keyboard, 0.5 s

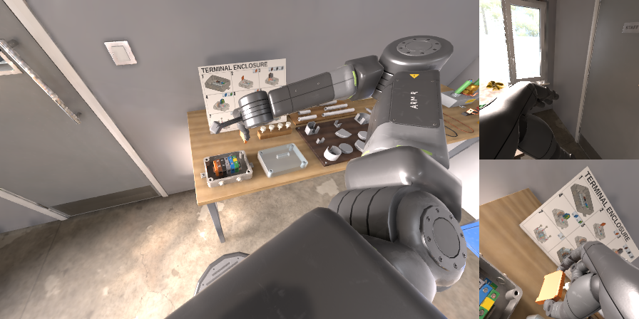R 18 393 452, 15 97 20, -34 -14 93, 27, tips 15 18 124, 15 75 125, 6 45 63, -10 42 56, -22 42 51. L -536 106 -60, -32 66 68, 94 33 12, 96, tips 15 12 123, 21 -106 124, 4 -106 125, -13 -107 122, -28 -104 102. Base. Head -32 50. Camera 553, 1 78 63, 100 -1 0

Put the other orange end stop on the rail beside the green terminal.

R> d1 x15 L> d1 B -3 71 -5.3
